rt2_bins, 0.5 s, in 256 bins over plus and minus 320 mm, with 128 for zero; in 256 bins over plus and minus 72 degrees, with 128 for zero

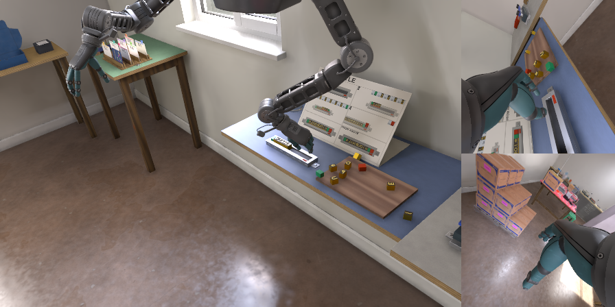R 583 -254 430, 0 0 -100, 100 0 0, 96, tips 15 -12 123, 21 106 124, 4 106 125, -13 107 122. L 75 255 58, -45 -3 -89, 5 -100 1, 20, tips 15 -23 124, 15 -71 125, 6 -43 74, -10 -40 66. Base. Camera 1063 957 891, -54 -63 -56, -68 72 -14

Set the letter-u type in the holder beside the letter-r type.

0 128 128 128 128 128 128 0 128 128 128 128 128 128 128 128 128 128 128 128 135 149 128 128 113 57 202 128 128 128 128 128 128 128 128 128 128 128 128 128 128 128
